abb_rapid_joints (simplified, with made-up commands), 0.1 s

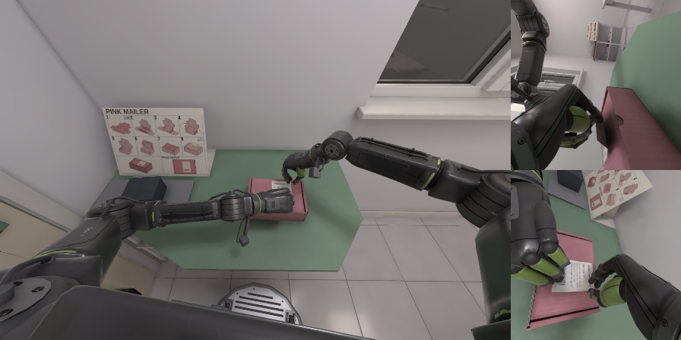R joints 80 35 -93 92 87 -49 -10, 506 -66 900, -3 -6 -100, 43 90 -7, 6, tips 15 36 124, 24 57 125, 6 57 125, -10 40 66, -22 39 60. L joints 43 35 -78 116 11 -28 -7, 429 -50 882, 70 -28 -66, 11 95 -28, 0, tips 8 -51 120, 19 -39 120, 6 -45 63, -10 -43 56, -22 -41 51. Torso joints 437. Base. Head 9 49. Camera 101 11 1403, 65 10 -75, 15 -99 0
T_ROB_R: MoveAbsJ [80.4,35.4,-93.2,91.9,87.1,-49.0,-9.6], v10, fine, tool0;
T_ROB_R: g_MoveTo 6.0;
T_ROB_R: Set_thumb [15.0,36.2,124.4];
T_ROB_R: Set_index [23.8,57.3,125.3];
T_ROB_R: Set_middle [6.4,57.2,125.4];
T_ROB_R: Set_ring [-9.8,40.4,66.1];
T_ROB_R: Set_little [-21.5,39.4,59.8];
T_ROB_L: MoveAbsJ [43.4,35.4,-78.4,115.9,11.1,-27.7,-6.9], v10, fine, tool0;
T_ROB_L: g_MoveTo 0.0;
T_ROB_L: Set_thumb [8.0,-51.3,120.2];
T_ROB_L: Set_index [18.9,-39.2,120.5];
T_ROB_L: Set_middle [6.3,-45.1,62.8];
T_ROB_L: Set_ring [-10.1,-42.6,55.8];
T_ROB_L: Set_little [-21.7,-41.4,51.2];
Set_torso [437.1];
Set_base [0.0,0.0,0.0];
Set_head [8.5,48.6];

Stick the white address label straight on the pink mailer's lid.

T_ROB_R: MoveAbsJ [80.2,31.8,-93.8,90.1,85.2,-48.1,-7.0], v300, fine, tool0;
T_ROB_R: g_MoveTo 5.7;
T_ROB_R: Set_thumb [15.4,36.0,124.9];
T_ROB_R: Set_index [23.2,57.0,125.6];
T_ROB_R: Set_middle [6.4,57.3,125.4];
T_ROB_R: Set_ring [-9.8,40.2,66.4];
T_ROB_R: Set_little [-21.3,39.4,59.9];
T_ROB_L: MoveAbsJ [42.7,35.4,-78.3,115.6,10.5,-27.4,-6.9], v40, fine, tool0;
T_ROB_L: Set_thumb [16.4,-58.3,118.0];
T_ROB_L: Set_index [19.3,-36.3,119.1];
T_ROB_L: Set_middle [6.4,-44.4,62.9];
T_ROB_L: Set_ring [-10.6,-42.6,56.0];
T_ROB_L: Set_little [-21.0,-40.6,51.9];
Set_base [-0.1,0.0,0.0];
Set_head [8.4,48.7];
